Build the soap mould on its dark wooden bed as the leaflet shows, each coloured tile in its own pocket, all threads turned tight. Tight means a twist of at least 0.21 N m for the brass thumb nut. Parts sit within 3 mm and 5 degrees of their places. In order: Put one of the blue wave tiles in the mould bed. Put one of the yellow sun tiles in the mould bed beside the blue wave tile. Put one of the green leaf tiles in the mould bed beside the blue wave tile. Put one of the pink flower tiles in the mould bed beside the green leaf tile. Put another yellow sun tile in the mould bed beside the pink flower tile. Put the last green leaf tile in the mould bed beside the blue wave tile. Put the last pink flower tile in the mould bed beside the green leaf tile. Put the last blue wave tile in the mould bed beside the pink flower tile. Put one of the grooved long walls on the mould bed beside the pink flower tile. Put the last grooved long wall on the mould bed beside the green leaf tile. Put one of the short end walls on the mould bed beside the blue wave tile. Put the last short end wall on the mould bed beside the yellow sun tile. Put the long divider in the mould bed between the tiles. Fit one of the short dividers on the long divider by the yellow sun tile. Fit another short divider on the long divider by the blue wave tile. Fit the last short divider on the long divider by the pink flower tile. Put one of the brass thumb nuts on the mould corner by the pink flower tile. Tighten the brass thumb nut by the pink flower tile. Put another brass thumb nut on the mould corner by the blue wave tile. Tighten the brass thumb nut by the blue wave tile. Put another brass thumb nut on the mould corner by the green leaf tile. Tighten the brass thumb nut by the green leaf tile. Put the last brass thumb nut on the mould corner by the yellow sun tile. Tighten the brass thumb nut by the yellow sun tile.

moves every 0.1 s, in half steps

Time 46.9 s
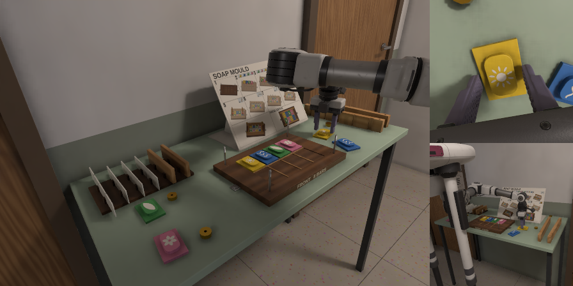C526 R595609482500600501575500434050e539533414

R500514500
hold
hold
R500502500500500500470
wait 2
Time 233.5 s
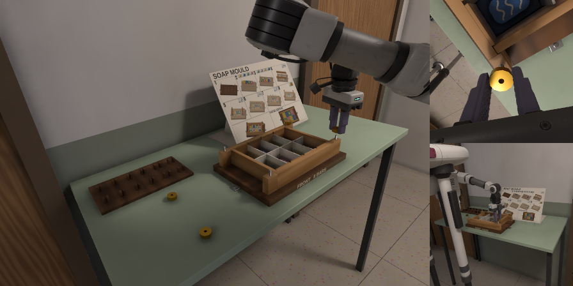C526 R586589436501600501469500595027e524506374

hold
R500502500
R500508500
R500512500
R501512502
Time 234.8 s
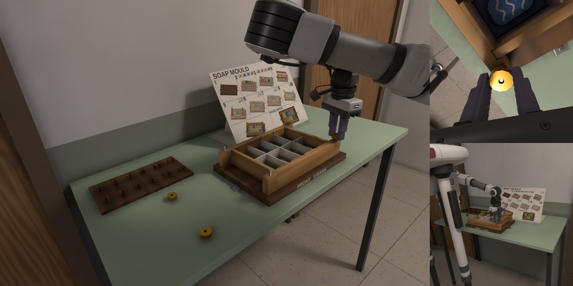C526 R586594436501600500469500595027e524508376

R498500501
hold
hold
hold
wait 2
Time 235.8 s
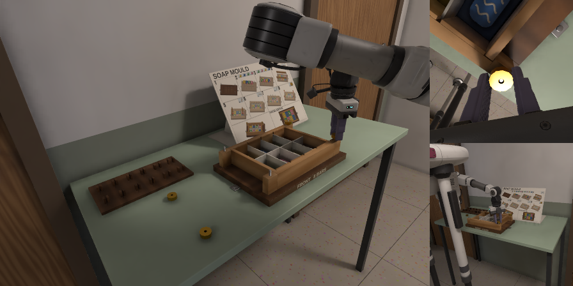C526 R586594436501600500511500599027e523510376

R499500503501622502500
R499500503501624502500
R499500503501624502500
R499500503500624500500
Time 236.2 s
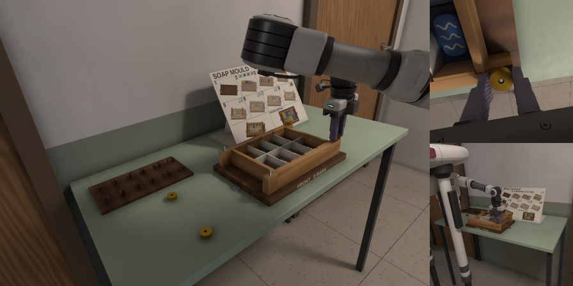C526 R586594436501600500577499563027e522514376

R501500502500624500500
R501500502503626501500
R501500502503626501500
R501500502500626500500
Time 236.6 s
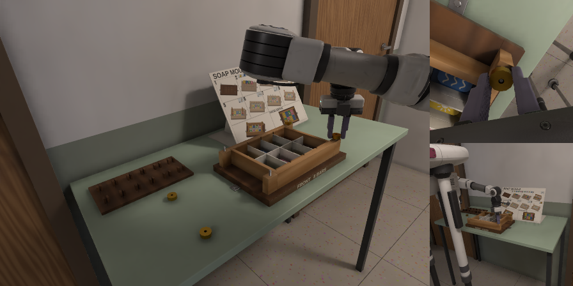C526 R586594436501600500595499468027e521518376

R501500502500624500500
R500500500503624501500
R500500500502626499500e496522497
R500500500500626500500
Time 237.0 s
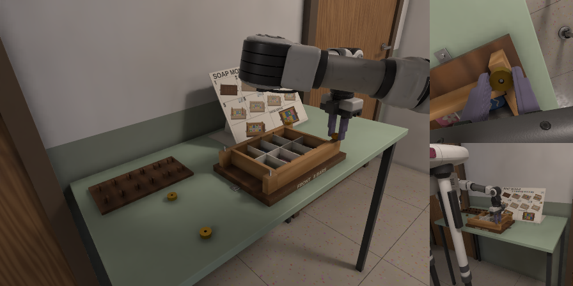C526 R586594436501600500533500406027e520522375

R500500500501624502500
R500500500501622502500
R500500500500622500500
R500500500500624500500
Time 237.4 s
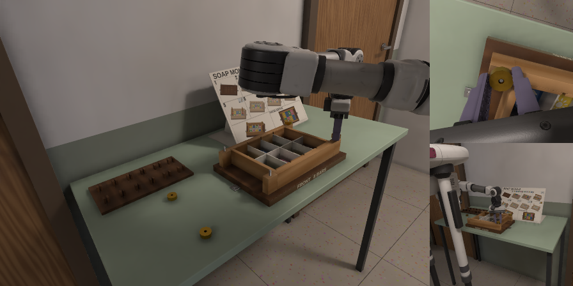C526 R586594436501600500448500415027e519525376

R500500500500624500500
R499502498500624500500
R499502498502624499500
R499502498502622499500
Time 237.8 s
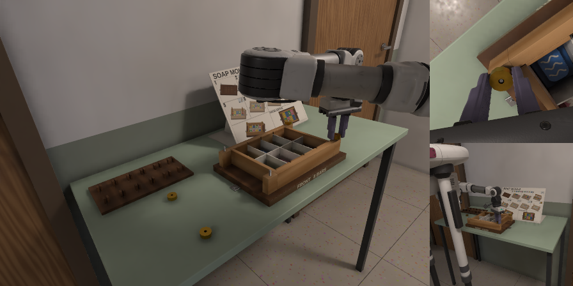C526 R586594436501600500403501477027e519527376

R497502499500622500500
R497502499500616500510
R497502499501572502508
R497502499501518502500
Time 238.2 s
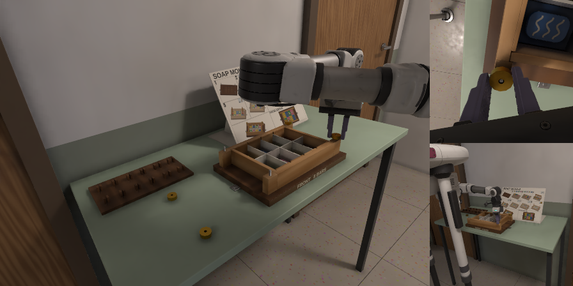C526 R587594436501600500413501549027e519529375

R497502499500452500500e499504498
R500500500499404498500
R503500501500380500500
R501500502498376501500
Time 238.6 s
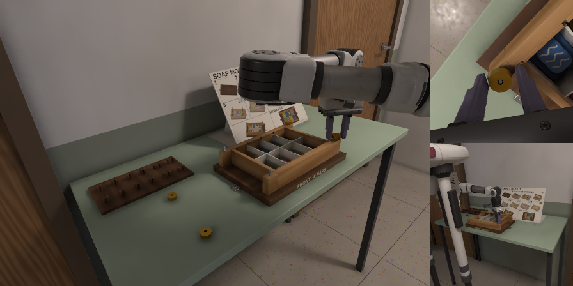C526 R586594436500600500401501485035e519528375

R500500500499376498500
R500500500499376498500
R500500500500376500500
R500500500500376500500
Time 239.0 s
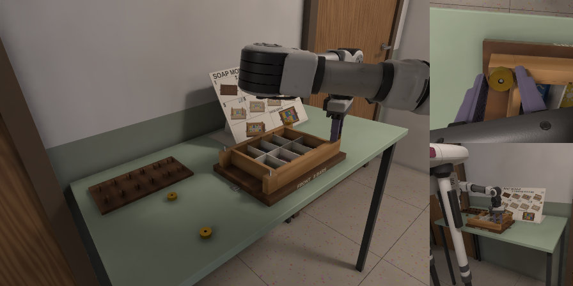C526 R586594436501600500441501419035e519525376

R500500500500378500500e503492501
R500498500499378498500
R500498500499376498500
R500500500500376500500
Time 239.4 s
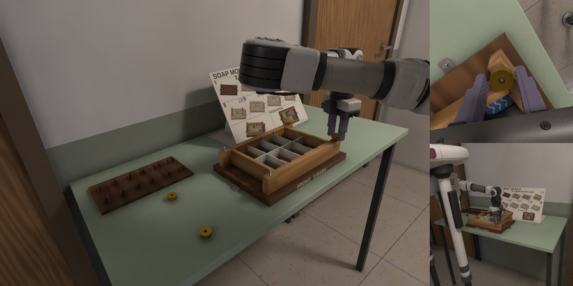C526 R586594436501600500537500407035e520523376

R502500499500376500500
R500500500500376500500e503488501
R500500500500376500500
R500500500500376500500
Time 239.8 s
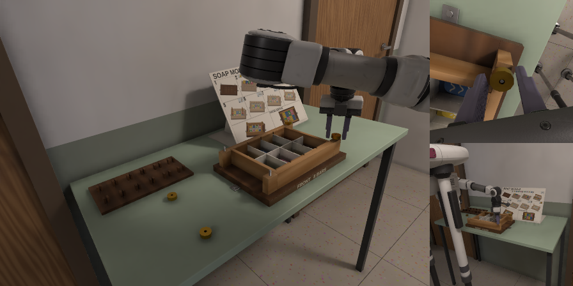C526 R586594436500600500596500471035e520520376

R500500500500378500500
R500500500499378498500
R500500500502376499500e504486498
R500500500500376500500
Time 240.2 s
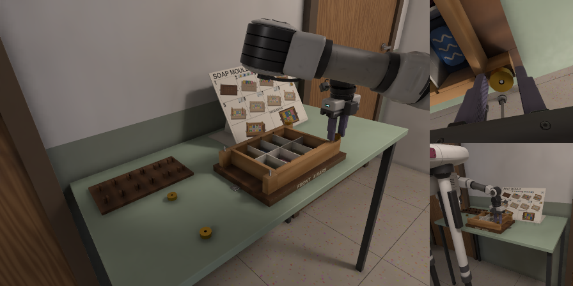C526 R586594436501600500582499557035e521516376

R500500500500376500500
R501500502500376500500
R500500500499376498500
R500500500499382498478e504484500
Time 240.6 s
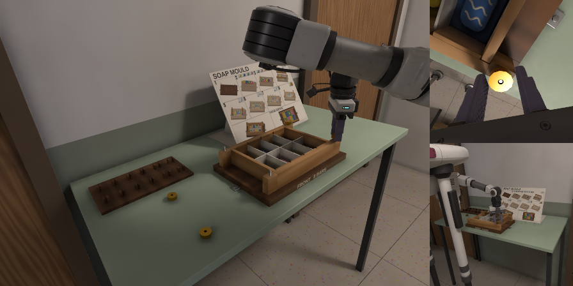C526 R586594436501600500518500598035e523511376

R500500500500410500500
R500500500500444500500
R500500500500474500500
R500500500500490500500
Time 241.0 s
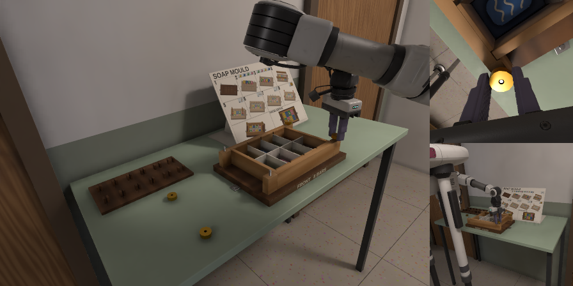C526 R586594436501600500471500596027e523509376

hold
hold
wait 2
R501500502500522500500
R500500500500548500500
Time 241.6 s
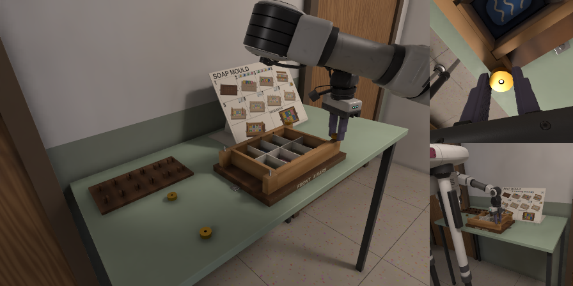C526 R586594436501600500472500596027e523509376

R500500500500582500500
R500500500500608500500
R500500500500620500500
R500500500501622502500
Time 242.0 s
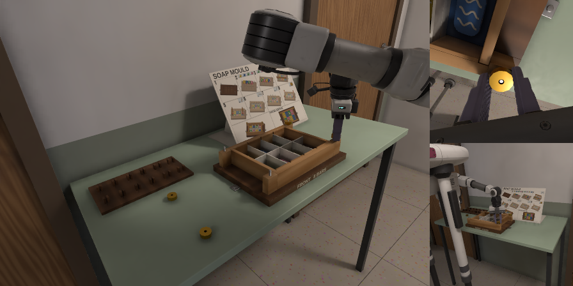C526 R586594436501600500545500589027e522513376

R500500500503622501500
R500500500500624500500e492526498
R500500500500624500500
R500500500500624500500
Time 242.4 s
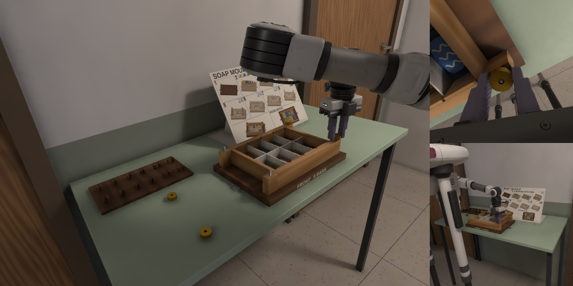C526 R586594436501600500595499532027e521518376

R500500500500624500500
R500500500500624500500
R500500500500622500500
R500500500500622500500
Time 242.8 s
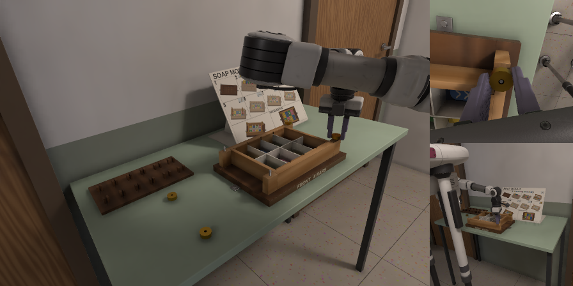C526 R586594436501600500578499437027e520521376

R500500500502624499500
R500500500502624499500
R500500500501624502500
R500500500501624502500
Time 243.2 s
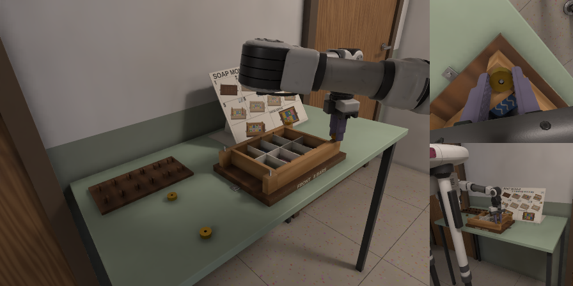C526 R586594436501600500499500400027e520524376

R500500500500624500500
R500500500500624500500
R500500500502624499500e499520498
R500500500502622499500
